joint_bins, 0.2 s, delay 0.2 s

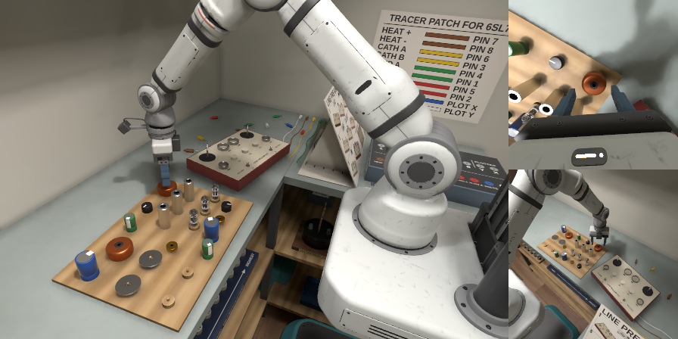R joints 2 45 94 0 41 -39, 640 -24 70, 0 0 -100, 60 -80 0, 67. Torso joints 521. Base. Camera 174 556 537, 29 -80 -52, -93 -37 6

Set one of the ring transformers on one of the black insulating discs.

128 135 127 128 122 128 155 128 128 128 128
